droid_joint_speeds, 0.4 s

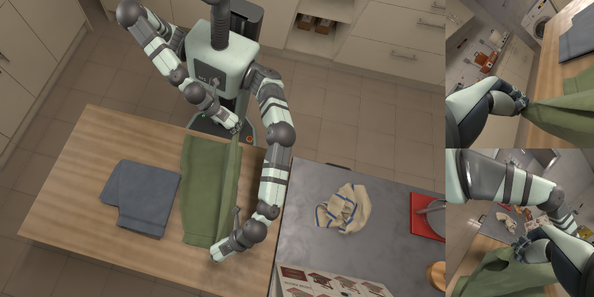R joints 149 3 63 108 -6 -20 -26, 293 199 290, -19 25 -95, 16 96 22, 0, tips 12 46 100, 20 50 107, 4 33 99, -11 39 102. L joints 121 30 7 50 -21 -41 -41, 686 345 180, 13 -7 -99, -85 51 -14, 0, tips 12 -40 102, 18 -44 106, 4 -42 105, -10 -38 102. Torso joints 663. Base. Camera 708 350 1142, -34 -16 -93, -48 88 3

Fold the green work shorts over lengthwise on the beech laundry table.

[-0.14, -0.23, 0.15, -0.09, -0.02, 0.41, -0.05, 1.00, 0.000, 0.000, 0.000, 0.000, 0.000, 0.000, 0.000, 0.000, 0.000, 0.000, 0.000, 0.000, -0.15, 0.18, 0.09, -0.29, -0.14, -0.28, -0.11, 1.00, 0.000, 0.000, 0.000, 0.000, 0.000, 0.000, 0.000, 0.000, 0.000, 0.000, 0.000, 0.000, 0.001, 0.000, 0.000, 0.000]
